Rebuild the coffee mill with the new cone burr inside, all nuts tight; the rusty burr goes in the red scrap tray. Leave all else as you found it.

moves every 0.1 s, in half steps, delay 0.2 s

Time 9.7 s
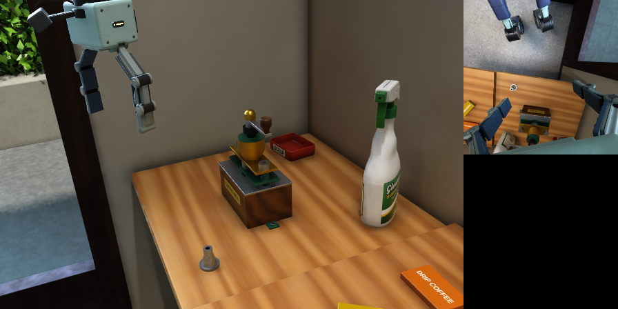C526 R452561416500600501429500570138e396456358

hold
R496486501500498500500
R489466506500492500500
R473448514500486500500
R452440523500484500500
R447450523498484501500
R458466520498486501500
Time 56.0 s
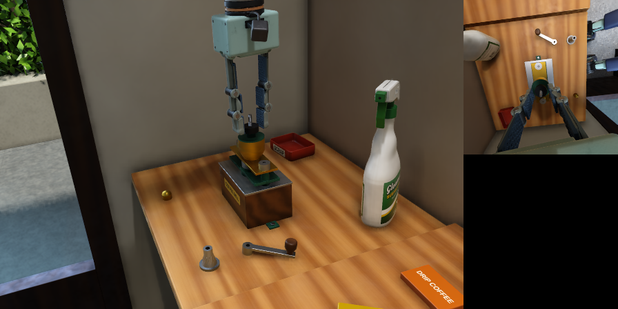C526 R504572438500600500408500461037e445467383

R500500500500618500500
R500500500500618500500
R500500500500616500500
R502500499500618500500
R500500500499616498500
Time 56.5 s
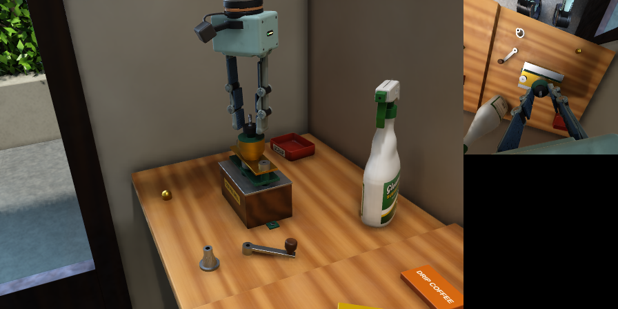C526 R504572438500600501424500565037e441466389

R500500500497620500500
R500500500500618500500
R500500500500616500500
R500500500500616500500
R500500500499616498500
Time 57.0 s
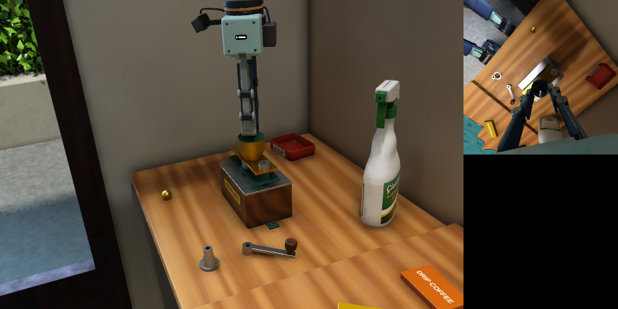C526 R504572438500600500526500596037e437466394

R500500500499618498500
R500500500500620500500
R500500500500618500500
R500500500499616498500
R500500500499618498500e488502517
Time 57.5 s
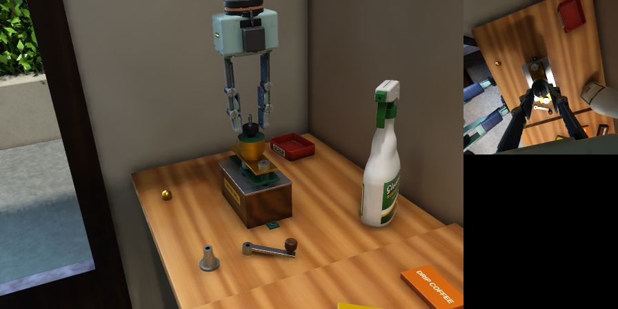C526 R504572438500600500598500519037e433467400

R500500500499612498500
R499500498500604500500
R498500501502572499500
R502500499500528500500
R502500499500506500500
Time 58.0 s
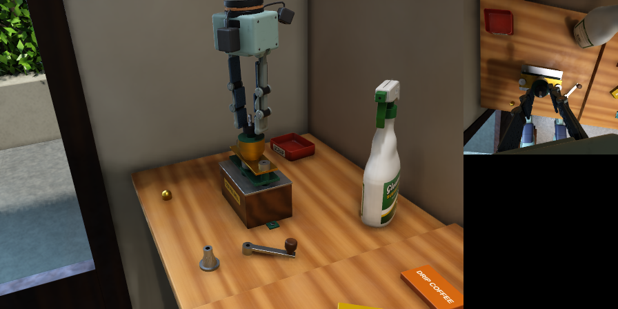C526 R504572438500600500565500424037e430468405

hold
R498500501499498498481
hold
R500500500500500500500
hold
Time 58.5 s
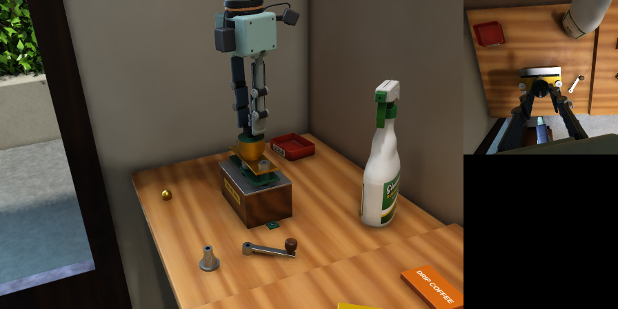C526 R504572437500600500554500416037e430468406

hold
hold
R500500500500498500500
R500500500500470500500
R500500500501430502500
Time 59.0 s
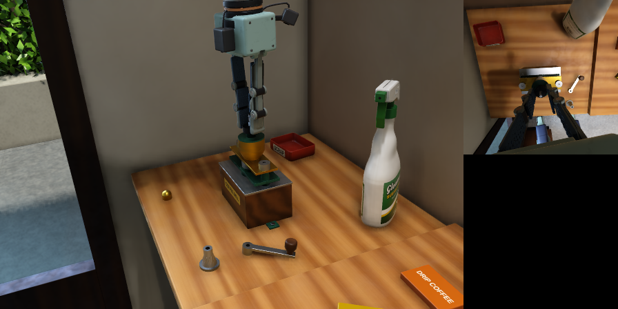C526 R504572438500600500554500416029e430468406

R500500500501402502500
R500500500501390502500
R500500500500384503500
R500500500500382503500
R500500500501382502500
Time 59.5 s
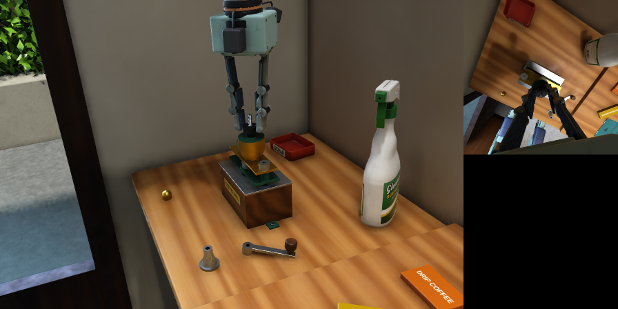C526 R504572438501600500595499468028e432467402

R502500499501380502500
R502500499500382503500
R502500499500384503500
R502500499500384503500
R500500500498384501500
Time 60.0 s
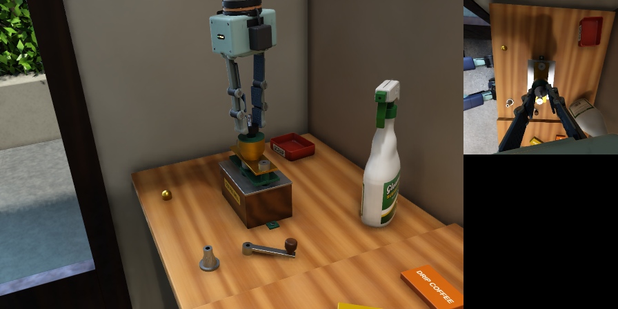C526 R504572438501600500570499571028e435465396

R500500500498382501500
R500500500498380501500
R500500500498382501500
R500500500498382501500
R500500500498382501500
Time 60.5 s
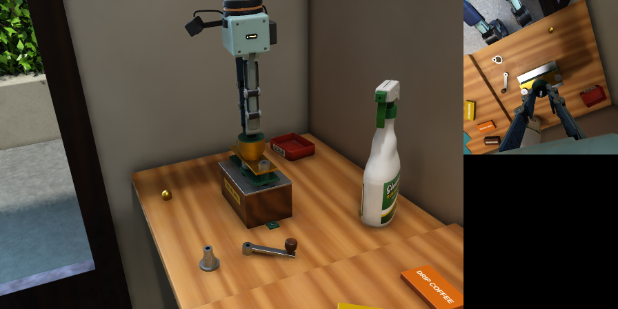C526 R504572437500600501468499595028e439465391

R500500500500382500500
R500500500500382500500
R500500500500382500500
R500500500500382500500
R500500500500382500500
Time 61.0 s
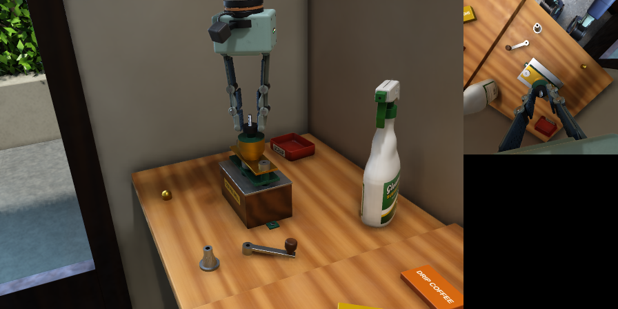C526 R504572437500600500401500513028e443466386

R500500500500382500500
R500500500501382502500
R500500500501382502500
R500500500500382500500
R498500501500382500500
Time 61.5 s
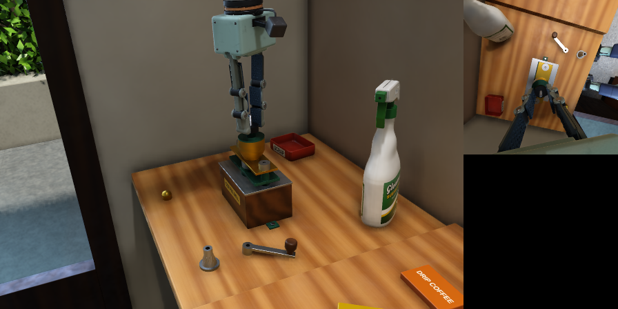C526 R504572437500600500445500417028e447468380

R500500500501384502500
R500500500501388502500
R499500498500396500500e527518469
R500500500500428500500
R500500500501470502500
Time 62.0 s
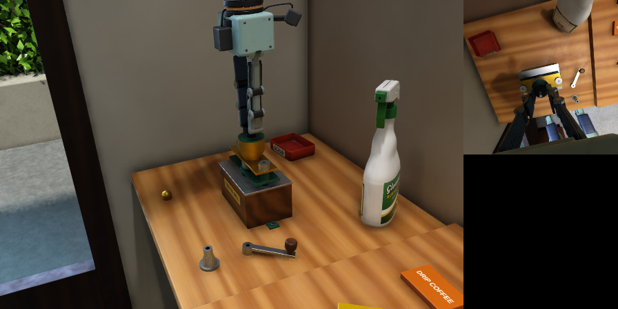C526 R504572437500600500548500412028e452470374

hold
hold
R500500500500500500510
R500500500500500500509
hold
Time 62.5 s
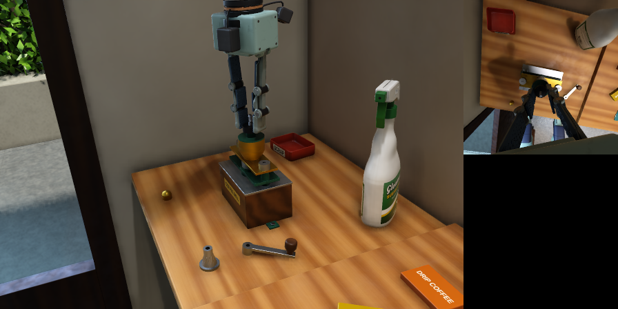C526 R504572437501600500574500432028e455472370

hold
R500500500501512502500
R499500498500550500500
R500500500500586500500
R498500501500606500500
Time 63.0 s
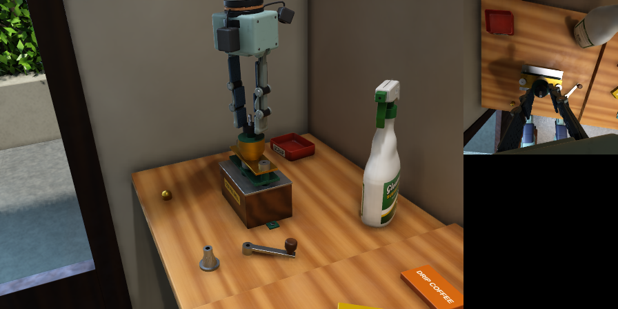C526 R504572437500600500568500426038e455472371

R500500500500616500500
R500500500500618500500
R500500500497616500500
R500500500497616500500
R498498501500618500500
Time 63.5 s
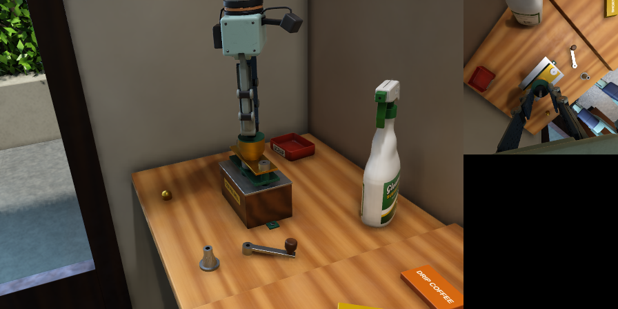C526 R504572437500600500471500404038e450469377

R500500500500618500500
R500500500499618498500
R500500500499618498500
R500500500500618500500
R500500500500618500500
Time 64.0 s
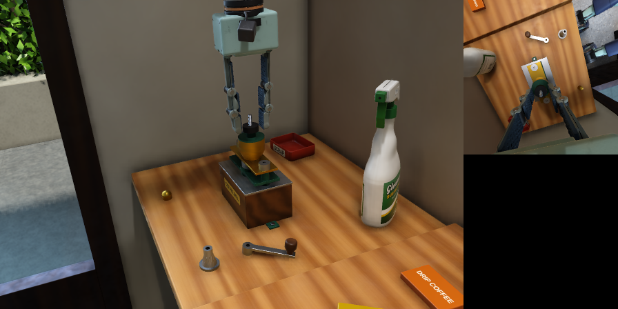C526 R504572437500600500402500482038e445467383

R500500500499618498500
R500500500499620498500
R500500500500616500500
R500500500500616500500
R500500500500618500500
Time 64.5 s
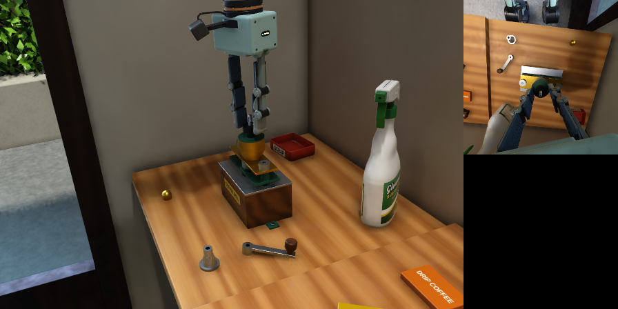C526 R504572437500600500441500581038e440466389

R500500500499618498500e490500513
R500500500499620498500
R500500500500618500500
R500500500500618500500
R500500500499616498500
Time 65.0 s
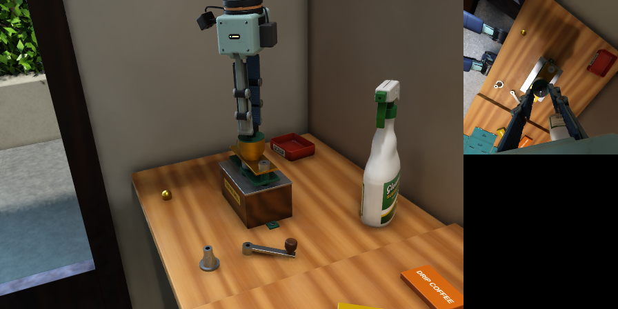C526 R504572437500600500547500588038e437466394

R500500500499618498500
R500500500500616497500
R500500500502618499500
R498498501500618500500
R500500500500614500500
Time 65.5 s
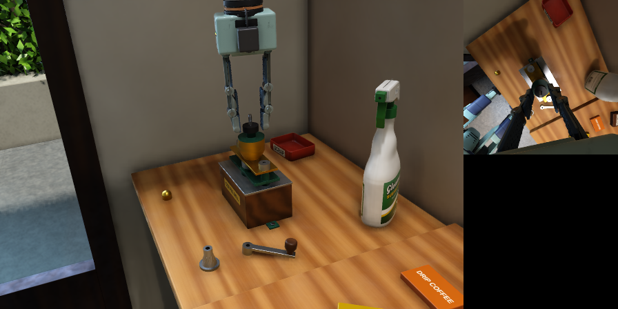C526 R504572437500600500600500498038e434466399

R500500500499608498500
R500500500499590498500
R501500502500550500500
R500500500
hold
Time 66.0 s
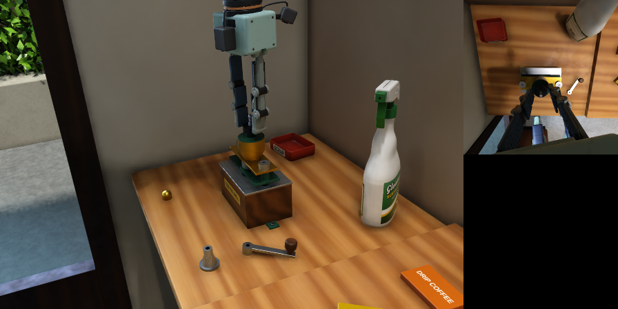C526 R504572438500600500556500417038e430467405

hold
R500500500500500500480
hold
hold
hold
hold
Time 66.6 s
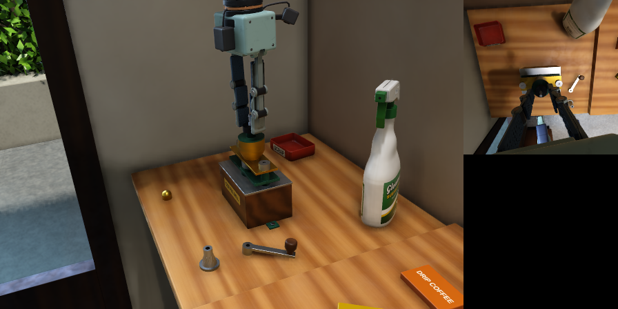C526 R504572438500600500554500416032e430467405

hold
R500500500500488500500
R500500500500450500500
R500500500500414500500
R500500500500394500500
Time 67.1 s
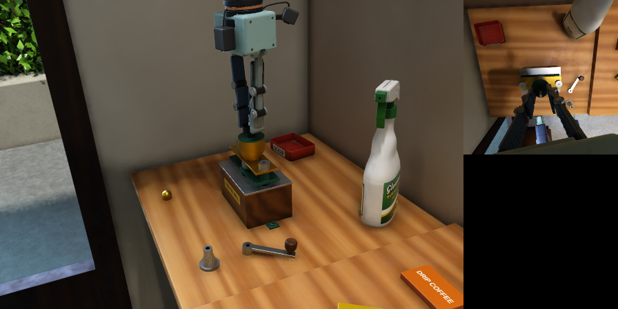C526 R504572437500600500557500418029e430467405

R500500500500386500500
R500500500500382500500
R500500500498382501500
R500500500500380503500
R500500500501382502500
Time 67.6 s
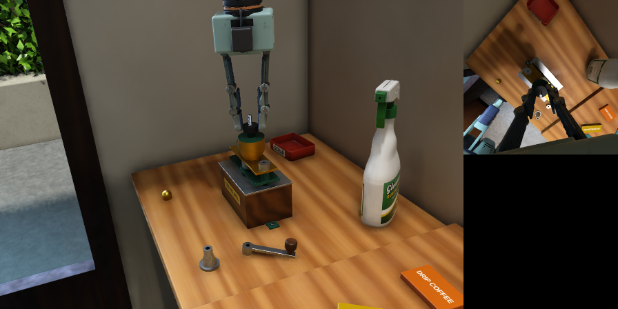C526 R504572437501600500600499500029e433466400

R500500500500384503500
R500500500500382503500
R500500500500384503500
R500500500498384501500
R500500500498384501500
